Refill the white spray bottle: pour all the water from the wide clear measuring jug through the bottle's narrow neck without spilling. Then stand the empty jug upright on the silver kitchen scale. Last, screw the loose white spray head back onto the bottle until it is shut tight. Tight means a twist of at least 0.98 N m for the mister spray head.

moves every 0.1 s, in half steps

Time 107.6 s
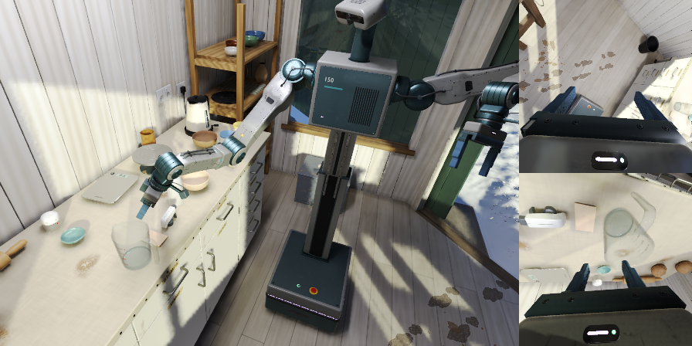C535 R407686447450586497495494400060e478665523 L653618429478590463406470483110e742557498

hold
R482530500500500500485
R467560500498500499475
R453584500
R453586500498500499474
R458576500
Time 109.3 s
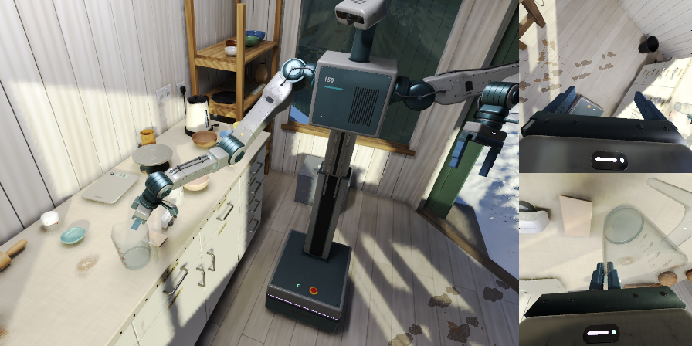C535 R397704446450587497495493400007e477663522 L654618429478590463406470483110e742557498

hold
hold
hold
hold
hold
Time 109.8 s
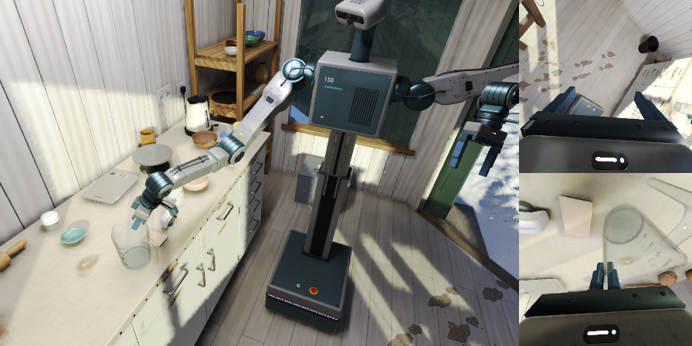C535 R397704446450587497495493400007e477663522 L654618429478590463406470483110e742557498

R500496504
hold
hold
hold
R500466504
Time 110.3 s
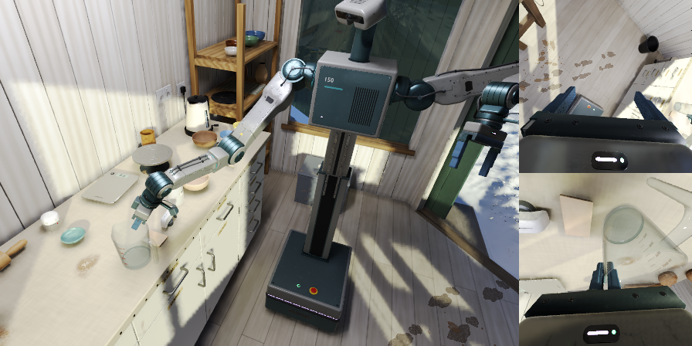C535 R397704447450587496495493400007e477663522 L653618429478590463406470483110e742557498

R499440506498504499500
R498426514492514498500
R497434525485524495500
R496450536479536492500
R493462543477544492500
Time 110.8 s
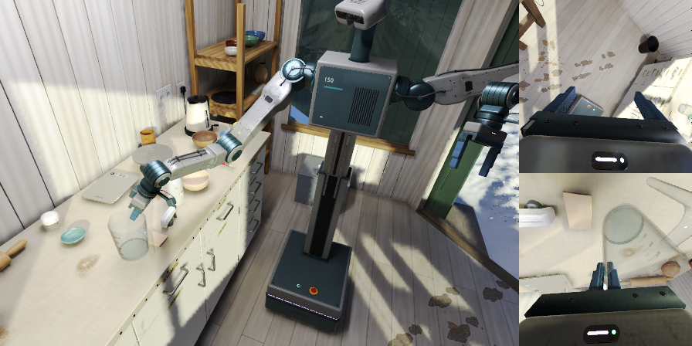C535 R396694449452587497485488402007e474662525 L653618429478590463406470483110e742557498

R493472548473550492500
R494480550473556492500
R496484556471560491500
R498484556472562489500
R500484557472562489500
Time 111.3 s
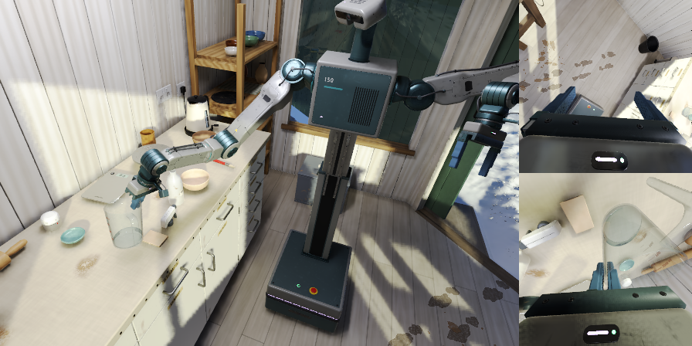C535 R395691459456590498450474418007e470662532 L653618429478590463406470483110e742557498

R502484556472562489500
R502482556471564491500
R505482555473564492500
R507480556473564492500
R509478555476566491500
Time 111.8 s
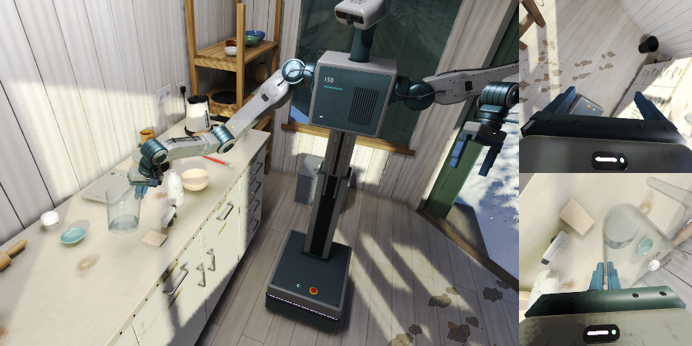C535 R396688469462592500419466452007e465662542 L653618429478590463406470483110e742557498

R512476554476566491500
R514476555477566492500
R516476554479566492500
R518476555479566492500
R520474556481566493500
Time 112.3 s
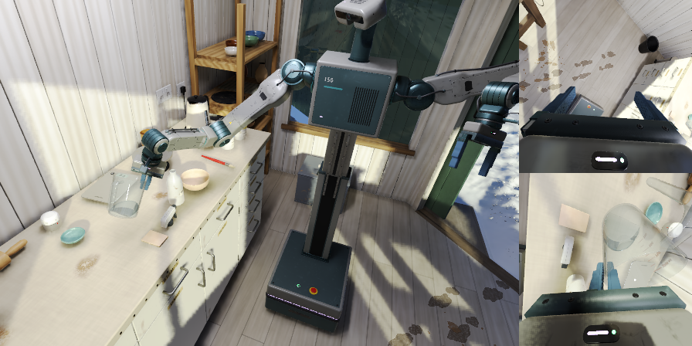C535 R398684480467595502405467497007e461660552 L653618429478590463406470483110e742557498

R523474555483566494500
R524474553484564497500
R526476552483560499500
R526480548483554503500
R525484545484546506500
